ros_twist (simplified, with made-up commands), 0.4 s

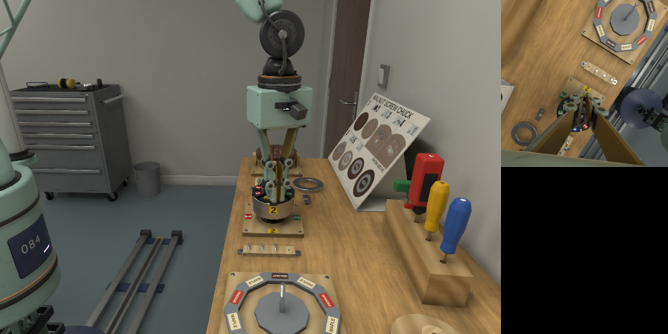R 759 15 104, 0 0 -100, -93 -38 0, 6. Camera 730 -645 432, -4 93 -38, 100 5 0

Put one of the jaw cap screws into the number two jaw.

twist: {linear: {x: 0.001, y: 0.000, z: -0.002}, angular: {x: 0.00, y: 0.00, z: 0.00}}
gripper: {position: 0.017}
